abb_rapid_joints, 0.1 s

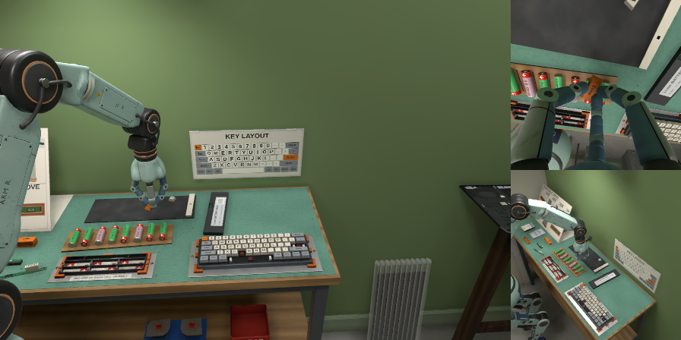R joints 12 20 98 3 51 83, 469 -96 88, 0 1 -100, -12 -99 -1, 10, tips 0 -21 147, 7 5 146, -7 6 147. Torso joints 180. Base. Camera -372 -505 716, 86 11 -50, 14 -99 1
MoveAbsJ [11.7,20.2,98.1,3.5,51.4,83.4], vmax, fine, tool0;
g_MoveTo 9.7;
Set_thumb [0.0,-20.8,146.6];
Set_index [7.1,5.4,146.0];
Set_middle [-6.9,5.7,146.9];
Set_torso [179.5];
Set_base [0.0,0.0,0.0];

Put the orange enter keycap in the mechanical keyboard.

MoveAbsJ [17.8,21.7,96.2,4.1,52.4,59.6], vmax, fine, tool0;
g_MoveTo 0.3;
Set_thumb [0.0,-16.9,145.2];
Set_index [4.6,2.6,144.5];
Set_middle [-4.7,2.7,145.2];
